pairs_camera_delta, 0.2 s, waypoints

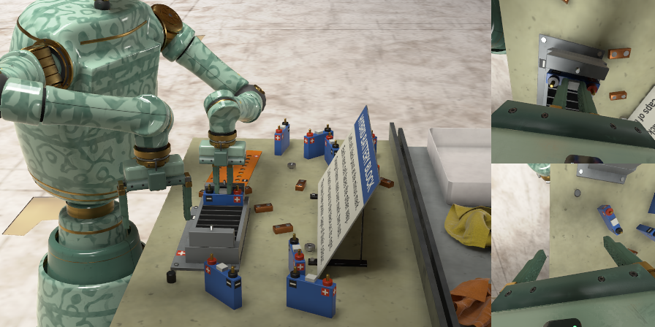R -174 106 1512, 1 92 39, 96 -12 25, 110. L -55 62 1919, 0 93 38, 100 3 -9, 21. Base. Camera 875, -2 -93 -38

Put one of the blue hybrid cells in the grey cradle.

R: position x=+0 y=+0 z=+0 | L: position x=+0 y=+1 z=+0 rotation rx=+0.0 ry=+0.0 rz=+0.0 grip=+14 | base forward=+0 left=+0 turn_left=+0.0
